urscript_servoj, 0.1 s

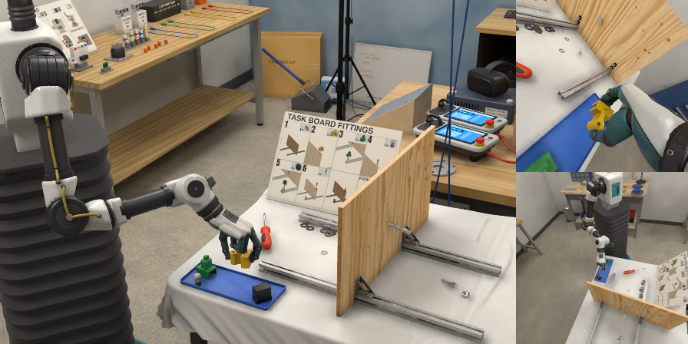R joints -8 21 103 -6 -64 41, 402 -394 849, 2 -5 -100, 85 -53 4, 49, tips 15 14 125, 23 78 125, 7 78 125, -10 42 56, -22 41 51. Torso joints 438. Base. Camera -103 -1890 1853, 32 84 -44, 93 -37 -3
servoj([-0.1430, 0.3628, 1.8034, -0.1004, -1.1192, 0.7205])
rq_move(126)
set_thumb([0.015, 0.014, 0.125])
set_index([0.023, 0.078, 0.125])
set_middle([0.007, 0.078, 0.125])
set_ring([-0.010, 0.042, 0.056])
set_little([-0.022, 0.041, 0.051])
set_torso([0.438])
set_base([0.000, 0.000, 0.0000])

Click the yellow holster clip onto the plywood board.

servoj([-0.0786, 0.4170, 1.8276, -0.1263, -1.2044, 0.7637])
rq_move(165)
set_thumb([0.019, 0.058, 0.110])
set_index([0.021, 0.055, 0.120])
set_middle([0.005, 0.055, 0.118])
set_ring([-0.011, 0.042, 0.056])
set_little([-0.022, 0.042, 0.051])
